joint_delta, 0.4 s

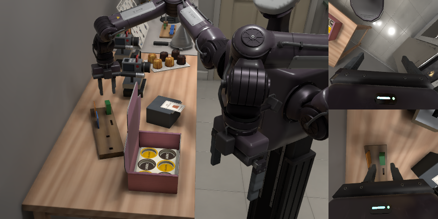R joints 7 113 -26 93 -71 22 12, 344 -586 127, -1 1 -100, -98 20 1, 40. L joints -10 145 32 105 -83 55 130, 414 282 368, 0 0 -100, 0 100 0, 110. Torso joints 728. Base. Camera 843 718 886, -44 -73 -52, -87 50 2

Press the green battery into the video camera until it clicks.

R487476506498510474532500 L500500500500500500499500
